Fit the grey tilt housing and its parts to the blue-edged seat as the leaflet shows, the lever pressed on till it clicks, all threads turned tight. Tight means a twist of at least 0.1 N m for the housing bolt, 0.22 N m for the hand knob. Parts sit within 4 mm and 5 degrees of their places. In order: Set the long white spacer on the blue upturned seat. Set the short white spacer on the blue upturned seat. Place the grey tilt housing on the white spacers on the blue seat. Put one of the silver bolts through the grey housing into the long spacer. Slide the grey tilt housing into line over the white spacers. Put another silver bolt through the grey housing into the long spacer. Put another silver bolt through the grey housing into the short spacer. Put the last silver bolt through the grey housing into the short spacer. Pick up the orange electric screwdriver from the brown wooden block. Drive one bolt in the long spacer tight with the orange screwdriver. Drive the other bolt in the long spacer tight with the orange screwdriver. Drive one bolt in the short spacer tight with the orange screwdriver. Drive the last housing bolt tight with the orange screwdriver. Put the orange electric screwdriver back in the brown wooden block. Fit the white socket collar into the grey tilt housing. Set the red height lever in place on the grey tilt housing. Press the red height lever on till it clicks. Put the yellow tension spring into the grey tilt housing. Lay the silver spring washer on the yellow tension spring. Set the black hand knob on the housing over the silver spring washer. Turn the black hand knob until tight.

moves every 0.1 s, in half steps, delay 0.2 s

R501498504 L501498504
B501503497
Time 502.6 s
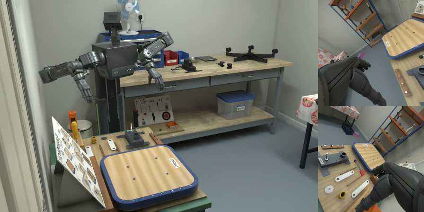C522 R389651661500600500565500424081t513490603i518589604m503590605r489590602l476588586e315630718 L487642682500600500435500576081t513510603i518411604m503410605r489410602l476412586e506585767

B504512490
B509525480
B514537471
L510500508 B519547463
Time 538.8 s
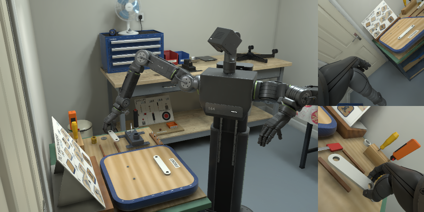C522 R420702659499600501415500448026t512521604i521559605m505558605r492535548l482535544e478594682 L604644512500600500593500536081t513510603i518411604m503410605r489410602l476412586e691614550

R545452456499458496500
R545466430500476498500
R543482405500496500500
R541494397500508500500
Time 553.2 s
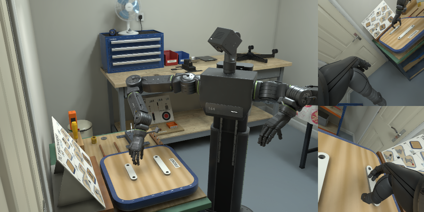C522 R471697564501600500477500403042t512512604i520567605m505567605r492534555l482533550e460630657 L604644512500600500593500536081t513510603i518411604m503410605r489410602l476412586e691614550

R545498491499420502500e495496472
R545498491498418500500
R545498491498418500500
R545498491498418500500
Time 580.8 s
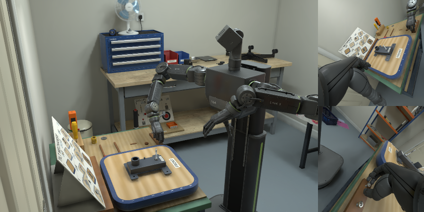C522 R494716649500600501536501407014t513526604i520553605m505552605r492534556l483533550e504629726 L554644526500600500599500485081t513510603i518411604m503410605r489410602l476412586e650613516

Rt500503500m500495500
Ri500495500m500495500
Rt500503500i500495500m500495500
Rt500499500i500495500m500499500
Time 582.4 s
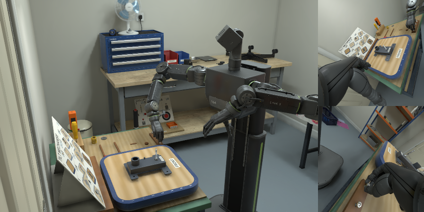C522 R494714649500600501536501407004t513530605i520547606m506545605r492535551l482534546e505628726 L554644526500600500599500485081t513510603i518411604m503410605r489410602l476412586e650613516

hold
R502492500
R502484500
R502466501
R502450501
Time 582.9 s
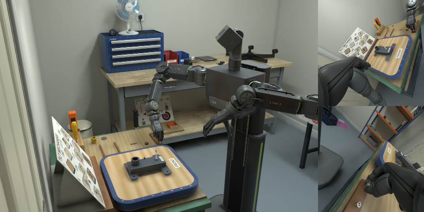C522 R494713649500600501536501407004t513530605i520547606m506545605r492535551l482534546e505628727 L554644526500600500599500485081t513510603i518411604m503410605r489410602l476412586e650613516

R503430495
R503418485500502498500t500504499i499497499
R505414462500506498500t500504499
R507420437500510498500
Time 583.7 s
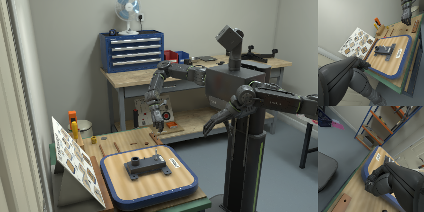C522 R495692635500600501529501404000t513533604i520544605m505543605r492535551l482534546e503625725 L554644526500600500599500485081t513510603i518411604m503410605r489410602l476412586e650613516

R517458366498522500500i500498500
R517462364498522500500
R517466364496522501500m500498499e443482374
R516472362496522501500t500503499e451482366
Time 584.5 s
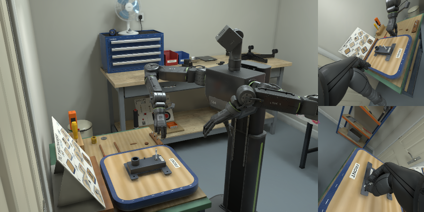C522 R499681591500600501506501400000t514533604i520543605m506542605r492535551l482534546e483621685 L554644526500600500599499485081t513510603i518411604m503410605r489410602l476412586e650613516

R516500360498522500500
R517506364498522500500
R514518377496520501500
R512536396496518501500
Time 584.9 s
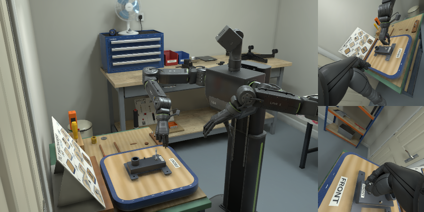C522 R502681568501600501493501400000t514533604i520543605m506542605r492535551l482534546e483621662 L554644526500600500599500485081t513510603i518411604m503410605r489410602l476412586e650614516

R507558426
R504576456499508502500e520546446
R502572481e513542470
R501558496i499497499e508528484
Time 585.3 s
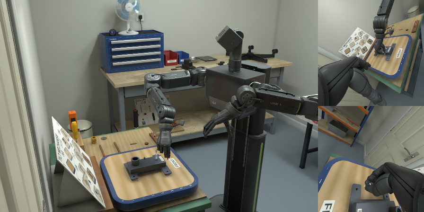C522 R503689553501600500486500401000t514533604i520543605m506542605r492535551l482534546e486627647 L554644526500600500599500485081t513510603i518411604m503410605r489410602l476412586e650614516

R500534502e504520493
hold
hold
hold
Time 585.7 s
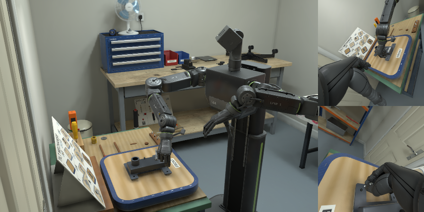C522 R503696552500600500485500401000t513533604i520543605m506542605r492535551l482534546e487631645 L554644526500600500599500485081t513510603i518411604m503410605r489410602l476412586e650614516

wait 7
R499498504
hold
hold
hold
R501500506501500504500
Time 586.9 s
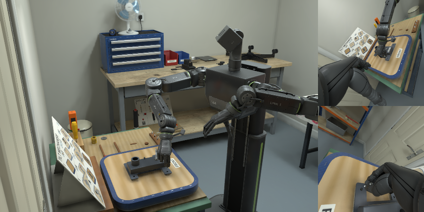C522 R503696552500600500485500401000t513533604i520543605m506542605r492535551l482534546e487631646 L554644526500600500599500485081t513510603i518411604m503410605r489410602l476412586e650614516

R502502508502500510500
R504502507501500514500
R503502505501500512500
R503506505500500508500
R501512504
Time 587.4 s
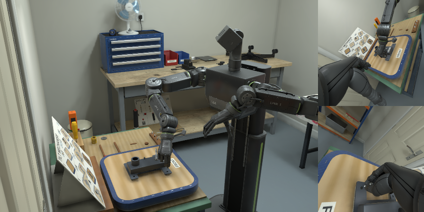C522 R503697553494600501485500401000t513533604i520543605m506542605r492535551l482534546e487631645 L554644526500600500599500485081t513510603i518411604m503410605r489410602l476412586e650614516

R501518504
R501518504
R501518504
R501514504
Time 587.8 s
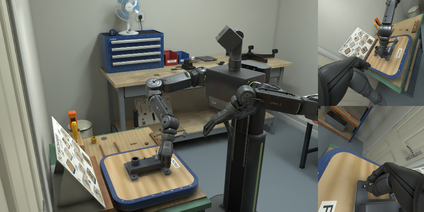C522 R503699553492600501485500401000t513533604i520543605m506542605r492535551l482534546e488632645 L554644526500600500599500485081t513510603i518411604m503410605r489410602l476412586e650614516

R500512502
R500510502
R500508502
R500508502
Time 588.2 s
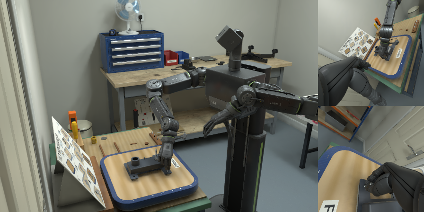C522 R503702553492600501485500401000t513533604i520543605m506542605r492535551l482534546e488634644 L554644526500600500599500485081t513510603i518411604m503410605r489410602l476412586e650614516

R501508504
R501508504
R501506504
hold
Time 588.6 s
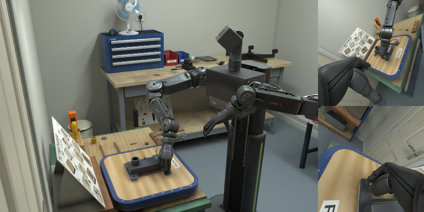C522 R503703553492600501485500401000t513533604i520543605m506542605r492535551l482534546e488635644 L554644526500600500599500485081t513510603i518411604m503410605r489410602l476412586e650614516

hold
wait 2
R500502502
R500504502
hold
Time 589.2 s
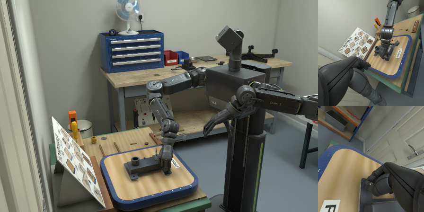C522 R503703553492600501485499401000t513533604i520542605m506542605r492535551l482534546e488635644 L554644526500600500599500485081t513510603i518411604m503410605r489410602l476412586e650614516

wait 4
R501500504
R501496504
R501488504
R501480504
R500476502
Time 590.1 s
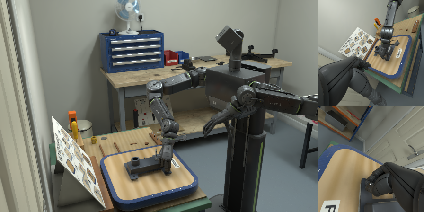C522 R503703553492600501485500401000t513533604i519542605m506542605r492535551l482534546e488635644 L554644526500600500599500485081t513510603i518411604m503410605r489410602l476412586e650614516

R500480502
R500486502
hold
hold
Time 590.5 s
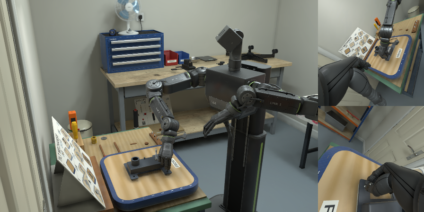C522 R503700553492600501485500401000t513533604i519542605m506542605r492535551l482534546e488633645 L554644526500600500599500485081t513510603i518411604m503410605r489410602l476412586e650614516

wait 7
R500500502
hold
R500502502
R500506502
R500508502
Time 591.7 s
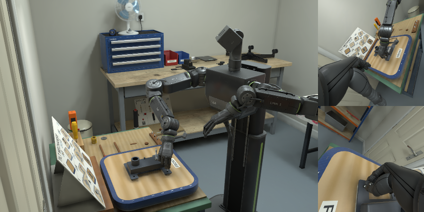C522 R503700553492600501485500401000t513533604i519542605m506542605r492535551l482534546e488633645 L554644526500600500599500485081t513510603i518411604m503410605r489410602l476412586e650614516

R500510502e502498493
R500508502t501503499m499500500e502498493
R501508504
R501508504
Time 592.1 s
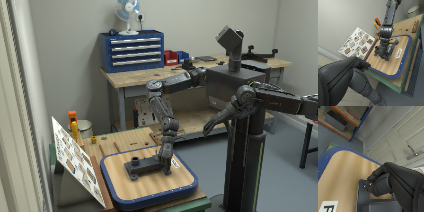C522 R503701553492600501485500401000t513533604i519542605m506542605r492535551l482534546e488633644 L554644526500600500599500485081t513510603i518411604m503410605r489410602l476412586e650614516

R501508504
R500508502
R500506502t499502499i500499499m500498499
hold
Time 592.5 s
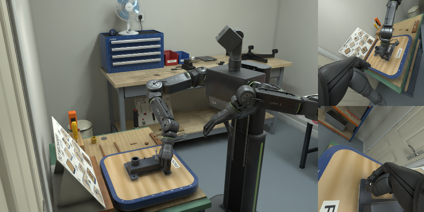C522 R503703553492600501485500401000t514534604i519542605m505542605r492535551l482534546e488634644 L554644526500600500599500485081t513510603i518411604m503410605r489410602l476412586e650614516

Ri500499500
Rt500502500
hold
hold
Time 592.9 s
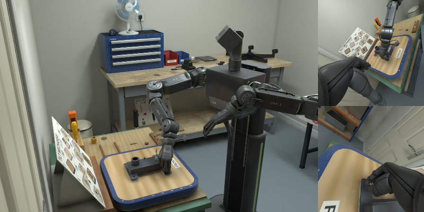C522 R503704553492600501485500401000t513534603i520541605m505541604r492535551l482534546e488634644 L554644526500600500599500485081t513510603i518411604m503410605r489410602l476412586e650613516

hold
R501496504
R501492504
R500486502
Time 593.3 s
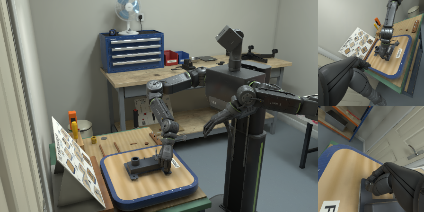C522 R503703553492600501485500401000t513534604i520541605m505541604r492535551l482534546e488634644 L554644526500600500599500485081t513510603i518411604m503410605r489410602l476412586e650614516

R500480502
R500480502
R500482502
hold
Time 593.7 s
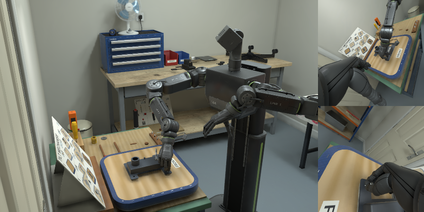C522 R503702553492600501485500401000t513534604i520542605m505541604r492535551l482534546e488633644 L554644526500600500599500485081t513510603i518411604m503410605r489410602l476412586e650614516

hold
R501498504
hold
hold
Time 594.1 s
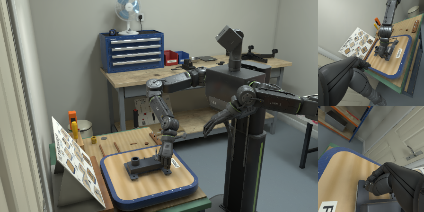C522 R503700553492600501485500401000t513534604i520542605m505541604r492535551l482534546e488632644 L554644526500600500599500485081t513510603i518411604m503410605r489410602l476412586e650614516

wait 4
R500488502
R501476504
R500454510
R499438523500502500500
R498434552500502502500
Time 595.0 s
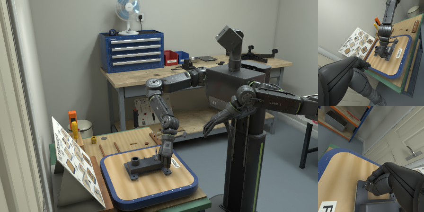C522 R503697553492600501485500401000t513534604i520542605m505541604r492535551l482534546e487631645 L554644526500600500599500485081t513510603i518411604m503410605r489410602l476412586e650614516

R499444581502504501500e477460567
R496460610502506501500e475466591
R497476630502506501500
R495488641502506501500
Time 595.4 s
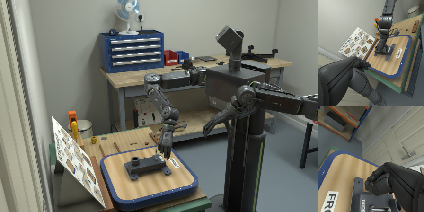C522 R503688564491600501483500401000t513534604i520542605m505541604r492535551l482534546e484625655 L554644526500600500599500485081t513510603i518411604m503410605r489410602l476412586e650613516

R494496645502506501500
R492502646
R492512646504504501500e511502637
R490522644504500501500e522504643
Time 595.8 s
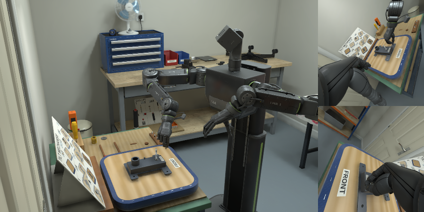C522 R502686586490600502480500402000t513534604i520542605m505541604r492535551l482534546e482624676 L554644526500600500599500485081t513510603i518411604m503410605r489410602l476412586e650613516

R487532641e534508642
R486542639504498501500e545514645
R486548637504496501500e558516638
R485552635e569514633
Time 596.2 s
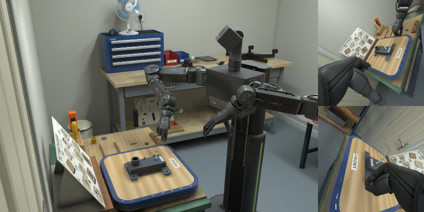C522 R500691609490599503479501402000t513534604i520542605m505541604r492535551l482534546e487625700 L554644526500600500599500485081t513510603i518411604m503410605r489410602l476412586e650613516

R483554634502496501500
R483556632502496501500
R484558627502494501500
R486560612
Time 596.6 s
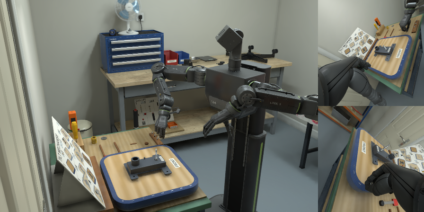C522 R497699631489599504482502402000t513534604i520542605m505541604r492535551l482534546e500627721 L554644526500600500599500485081t513510603i518411604m503410605r489410602l476412586e650613516

R490562593502496501500
R493554563
R497544538
R498526517
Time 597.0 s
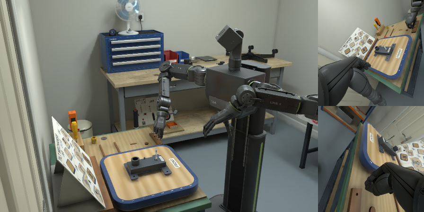C522 R495709647488599505484503401000t513534604i520542605m505541604r492535551l482534546e511628732 L554644526500600500599500485081t513510603i518411604m503410605r489410602l476412586e650613516

hold
hold
hold
hold
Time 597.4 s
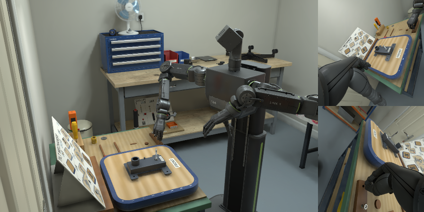C522 R495713649488599505484503401000t513534604i520542605m505541604r492535551l482534546e511628732 L554644526500600500599500485081t513510603i518411604m503410605r489410602l476412586e650613516

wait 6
R502500500
hold
hold
hold
R502502501
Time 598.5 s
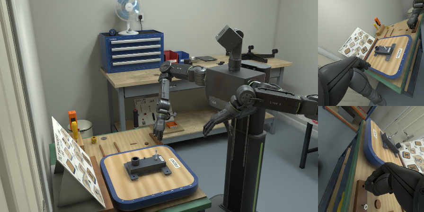C522 R495713649488599505484503401000t513534604i520542605m505541604r492535551l482534546e511628732 L554644526500600500599500485081t513510603i518411604m503410605r489410602l476412586e650613516

R502504501
R502506501
R502508501
hold
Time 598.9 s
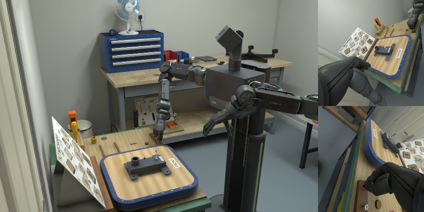C522 R495713649488599505484503401000t513534604i520542605m505541604r492535551l482534546e511628732 L554644526500600500599500485081t513510603i518411604m503410605r489410602l476412586e650613516

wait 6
R500500502
hold
R500502502
R500502502
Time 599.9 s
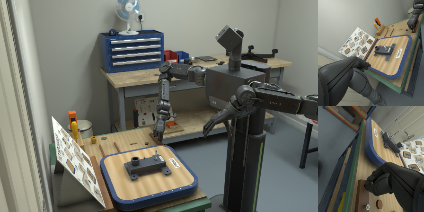C522 R495714649488599505484503401000t513534604i520542605m505541604r492535551l482534546e510628731 L554644526500600500599500485081t513510603i518411604m503410605r489410602l476412586e650613516

R502504501
hold
R502504501
hold
